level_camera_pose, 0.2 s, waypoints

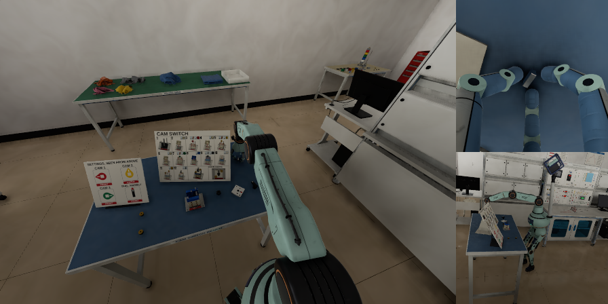R 74 731 732, 0 100 0, 100 0 -3, 26, tips 0 -21 146, 19 10 146, -18 10 146. Base. Camera 748, 0 68 74, 100 0 0
R519683433500600500600500497026t500500500i500500500m500500500 B500500500

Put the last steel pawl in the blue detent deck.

hold
